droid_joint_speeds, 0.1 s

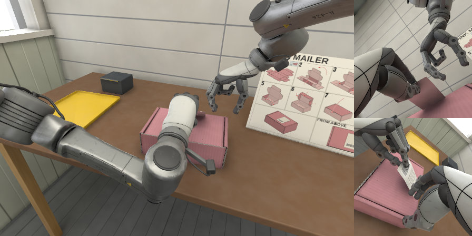R joints 76 54 -87 87 125 -49 -63, 653 -184 138, 0 -1 -100, -5 100 -1, 46, tips 13 20 134, 25 81 136, 7 82 135, -11 44 72. L joints 40 4 -86 77 -58 -98 104, 582 -102 146, 87 14 -46, -46 -8 -89, 0, tips 18 -45 133, 18 -57 135, 7 -49 68, -11 -46 60. Torso joints 799. Base. Camera 122 -234 411, 79 31 -52, 38 -92 3

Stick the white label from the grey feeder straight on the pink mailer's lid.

[0.18, -0.27, -0.08, 0.05, -0.09, 0.04, 0.22, 0.56, 0.000, 0.000, 0.000, 0.000, 0.000, 0.000, 0.000, 0.000, 0.000, 0.000, 0.000, 0.000, -0.06, -0.04, -0.06, -0.05, -0.04, -0.04, 0.05, 1.00, 0.000, 0.000, 0.000, 0.000, 0.000, 0.000, 0.000, 0.000, 0.000, 0.000, 0.000, 0.000, -0.042, 0.000, 0.000, 0.00]
